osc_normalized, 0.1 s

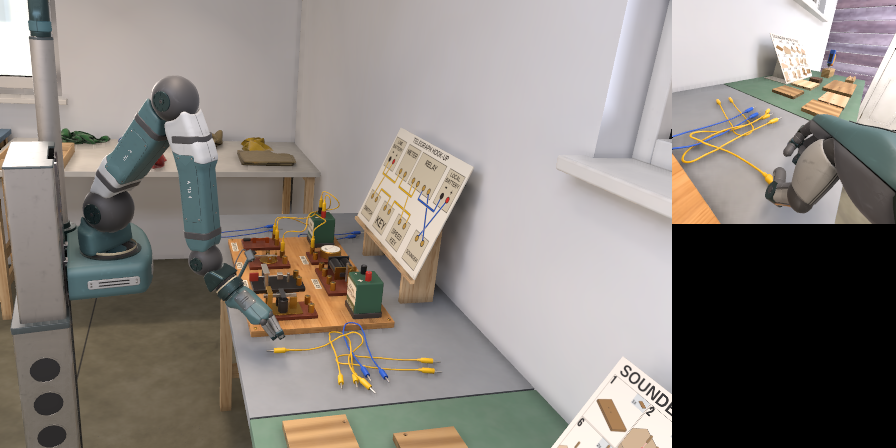R 394 -292 53, 57 6 -82, 14 -99 2, 11, tips 18 28 106, 17 66 108, 6 44 74. Base. Camera 0 -1443 755, 39 86 -33, 92 -39 7

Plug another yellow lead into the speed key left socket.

[-0.004, -0.006, -0.003, 0.001, 0.000, -0.007, 0.77, 0.000, 0.000, 0.000, 0.000, 0.000, 0.000, 0.000, 0.000, 0.000, 0.000, 0.000, 0.000]
